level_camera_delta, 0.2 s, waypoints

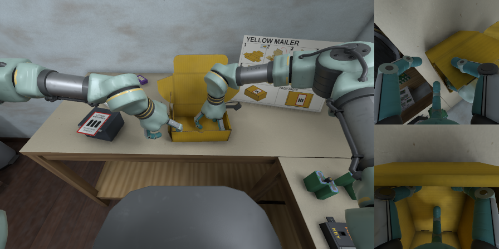R 102 502 439, 1 100 3, -49 3 -87, 67, tips 0 -41 143, 35 20 143, -37 22 144. L -70 415 362, 29 89 37, -17 -33 93, 66, tips 0 41 143, 36 -20 143, -35 -20 143. Base. Head 0 48. Camera 517, 0 74 67, 100 0 0

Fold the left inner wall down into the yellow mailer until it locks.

R500516499502500500505t500500500i499507504m497502502 L511502509508522513501t500500500i500500500m500500500 B500500500 E499500
